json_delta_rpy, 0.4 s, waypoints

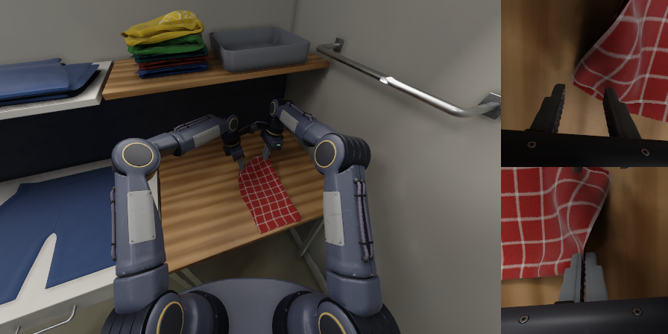R 626 -63 833, -7 21 -97, 94 33 1, 2. L 615 48 805, 6 -18 -98, -94 -33 1, 40. Base. Head 0 47. Camera 54 0 1382, 68 0 -73, 0 -100 0

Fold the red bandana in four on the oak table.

{"right": {"grip": 0.01}, "left": {"position": {"x": 5.5, "y": -17.5, "z": -0.1}, "rotation": {"roll": -3.3, "pitch": -1.3, "yaw": 0.4}, "grip": 0.41}, "base": {"forward": -0.1, "left": 0.0, "turn_left": 0.0}}
